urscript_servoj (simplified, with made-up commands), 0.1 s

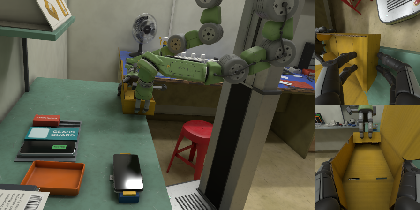R joints 50 -15 66 12 113 -143 17, 378 -248 870, 26 92 -30, 96 -27 0, 126, tips 18 -80 143, 18 79 143, -18 77 144, -18 -76 144. L joints -20 -19 68 44 67 -110 -49, 425 -68 885, -14 -51 -85, 23 82 -53, 47, tips 18 30 147, 18 -33 146, -18 -33 147, -18 30 147. Torso joints 771. Base. Camera 869 925 1336, -44 -82 -38, -90 42 13
right: servoj([0.8789, -0.2608, 1.1473, 0.2098, 1.9713, -2.4923, 0.2975])
right: rq_move(0)
right: set_thumb([0.018, -0.080, 0.143])
right: set_index([0.018, 0.079, 0.143])
right: set_middle([-0.018, 0.077, 0.144])
right: set_ring([-0.018, -0.076, 0.144])
left: servoj([-0.3468, -0.3337, 1.1907, 0.7763, 1.1745, -1.9245, -0.8577])
left: rq_move(160)
left: set_thumb([0.018, 0.030, 0.147])
left: set_index([0.018, -0.033, 0.146])
left: set_middle([-0.018, -0.033, 0.147])
left: set_ring([-0.018, 0.030, 0.147])
set_torso([0.771])
set_base([0.000, 0.000, 0.0000])

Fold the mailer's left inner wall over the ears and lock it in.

right: servoj([0.8757, -0.2617, 1.1472, 0.2104, 1.9710, -2.4917, 0.2967])
right: set_thumb([0.018, -0.081, 0.142])
right: set_index([0.018, 0.077, 0.144])
right: set_middle([-0.018, 0.080, 0.143])
right: set_ring([-0.018, -0.078, 0.143])
left: servoj([-0.4165, -0.3277, 1.2037, 0.7801, 1.0595, -1.9288, -0.7845])
left: rq_move(167)
left: set_index([0.018, -0.029, 0.147])
left: set_middle([-0.018, -0.030, 0.147])
left: set_ring([-0.018, 0.031, 0.147])
set_base([0.000, 0.000, 0.0001])
